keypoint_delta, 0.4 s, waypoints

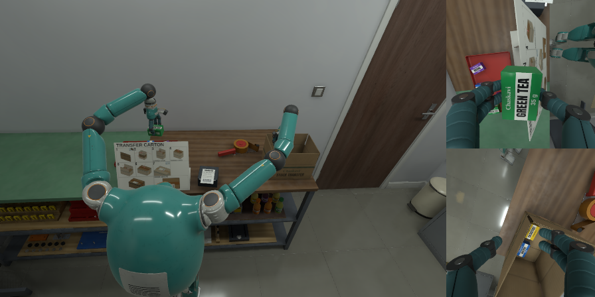R 358 842 990, -1 100 0, -49 -1 87, 60, tips 0 -39 146, 12 38 146, -12 38 146. L -347 786 1045, 0 100 -1, -8 -1 -100, 47, tips 0 32 145, 12 -32 146, -12 -32 146. Base. Camera 1135, 3 66 75, 100 -4 0

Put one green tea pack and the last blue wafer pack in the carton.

R501500500502498494497500502t500500500i500500500m500500500 L501499499501501514498501486t500489498i500509498m500509498 B491510579
